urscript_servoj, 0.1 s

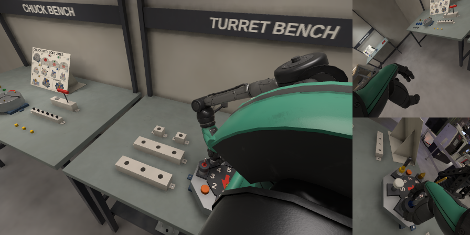R joints 79 86 -115 84 104 -89 -164, 217 -530 122, 0 -2 -100, -93 37 -1, 40, tips 15 19 125, 24 74 125, 6 74 126, -10 40 66, -21 40 59. L joints 95 87 -76 109 82 -74 23, 455 406 448, -1 0 -100, -100 -1 1, 43, tips 15 -17 125, 24 -76 125, 6 -76 125, -10 -41 66, -22 -39 59. Torso joints 426. Base. Head -51 38. Camera 56 -67 678, 49 -61 -62, -78 -63 0
servoj([1.3796, 1.5006, -2.0115, 1.4744, 1.8108, -1.5503, -2.8565]) # right
rq_move(150) # right
set_thumb([0.015, 0.019, 0.125]) # right
set_index([0.024, 0.074, 0.125]) # right
set_middle([0.006, 0.074, 0.126]) # right
set_ring([-0.010, 0.040, 0.066]) # right
set_little([-0.021, 0.040, 0.059]) # right
servoj([1.6501, 1.5253, -1.3212, 1.9009, 1.4342, -1.2885, 0.3985]) # left
rq_move(140) # left
set_thumb([0.015, -0.017, 0.125]) # left
set_index([0.024, -0.076, 0.125]) # left
set_middle([0.006, -0.076, 0.125]) # left
set_ring([-0.010, -0.041, 0.066]) # left
set_little([-0.022, -0.039, 0.059]) # left
set_torso([0.426])
set_base([0.000, 0.000, 0.0000])
set_head([-0.8942, 0.6641])

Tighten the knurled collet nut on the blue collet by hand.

servoj([1.3689, 1.5030, -2.0050, 1.4433, 1.8710, -1.5377, -2.8056]) # right
rq_move(197) # right
set_thumb([0.015, 0.022, 0.124]) # right
set_index([0.024, 0.069, 0.125]) # right
set_middle([0.006, 0.071, 0.126]) # right
set_ring([-0.010, 0.040, 0.065]) # right
servoj([1.6503, 1.5259, -1.3210, 1.9017, 1.4342, -1.2887, 0.3989]) # left
set_little([-0.021, -0.039, 0.059]) # left
